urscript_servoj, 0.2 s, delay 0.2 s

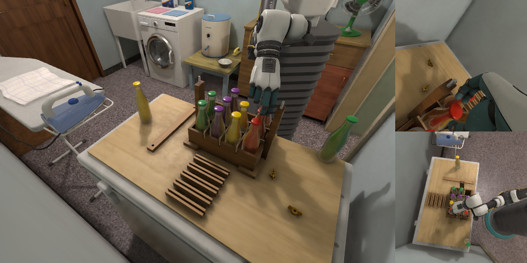R joints 35 13 92 5 -88 9, 589 -331 1067, 4 -2 -100, 98 -19 4, 37, tips 15 21 124, 24 73 126, 7 73 126, -10 40 66, -21 39 60. Torso joints 448. Base. Camera 1053 -531 1425, -71 -1 -70, 2 100 -3
servoj([0.6131, 0.2188, 1.6076, 0.0845, -1.5443, 0.1508])
rq_move(156)
set_thumb([0.015, 0.021, 0.124])
set_index([0.024, 0.073, 0.126])
set_middle([0.007, 0.073, 0.126])
set_ring([-0.010, 0.040, 0.066])
set_little([-0.021, 0.039, 0.060])
set_torso([0.448])
set_base([0.000, 0.000, 0.0000])

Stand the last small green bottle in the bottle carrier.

servoj([0.7388, 0.2120, 1.7010, 0.2152, -1.7529, 0.0066])
rq_move(151)
set_thumb([0.015, 0.020, 0.124])
set_index([0.024, 0.074, 0.126])
set_middle([0.007, 0.074, 0.126])
